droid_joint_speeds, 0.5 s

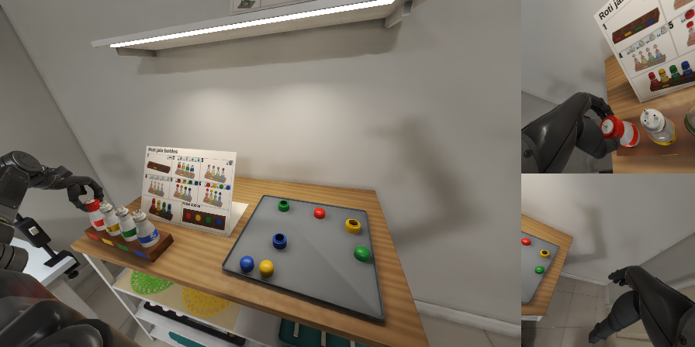R joints 123 35 -60 97 83 -115 58, 446 -159 408, 0 0 -100, 100 0 0, 96, tips 15 -12 123, 21 106 124, 4 106 125, -13 107 122, -28 104 102. L joints 102 108 -72 41 90 -72 -33, 132 877 143, 0 1 -100, -79 -61 0, 37, tips 15 -19 124, 24 -71 125, 6 -72 125, -10 -42 56, -22 -42 51. Torso joints 218. Base. Camera 120 58 512, 65 58 -48, 63 -77 -7

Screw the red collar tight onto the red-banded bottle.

[-0.01, 0.02, 0.00, 0.01, 0.00, 0.00, -0.01, 0.00, 0.000, 0.000, 0.000, 0.000, 0.000, 0.000, 0.000, 0.000, 0.000, 0.000, 0.000, 0.000, 0.000, 0.000, 0.000, -0.18, 0.20, -0.09, 0.69, -0.65, 0.15, 1.70, 0.77, 0.000, 0.000, 0.000, 0.000, 0.000, 0.000, -0.001, 0.002, -0.002, 0.000, 0.000, 0.000, 0.000, 0.000, 0.000, 0.000, 0.000, 0.000, 0.000]
